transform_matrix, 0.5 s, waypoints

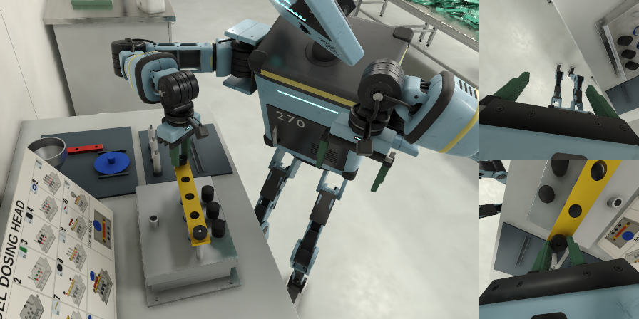R 408 -229 988, 0 0 -100, 100 -3 0, 31. L 361 175 1123, -1 0 -100, 0 -100 0, 110. Base. Camera 964 227 1612, -67 -34 -65, -52 85 8
right matrix: 0.028 1.000 0.004 0.408 1.000 -0.028 -0.001 -0.229 -0.001 0.004 -1.000 0.988; gripper: 0.031
left matrix: 1.000 0.001 -0.008 0.361 0.001 -1.000 0.002 0.175 -0.008 -0.002 -1.000 1.123; gripper: 0.110
base: 0.000 0.000 0.000

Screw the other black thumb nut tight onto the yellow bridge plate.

right matrix: 0.911 0.413 0.005 0.409 0.413 -0.911 0.008 -0.225 0.008 -0.005 -1.000 0.987; gripper: 0.021
left matrix: 1.000 0.001 -0.009 0.361 0.001 -1.000 0.002 0.175 -0.009 -0.002 -1.000 1.122
